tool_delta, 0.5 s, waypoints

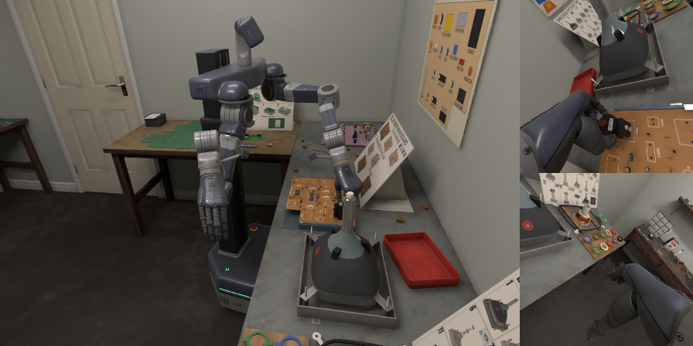R -139 528 725, 0 100 0, 15 0 -99, 96, tips 15 -12 123, 21 106 124, 4 106 125, -13 107 122, -28 104 102. L 261 619 919, -2 100 -1, -33 0 94, 21, tips 14 -22 124, 15 -71 125, 7 -45 63, -10 -43 56, -22 -42 51. Base. Camera 1443, -3 46 89, 100 6 0

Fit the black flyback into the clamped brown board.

R500500500500500500500 L501500498500500500512t500511500i500490500m500501503r500501502l501500500 B500500500
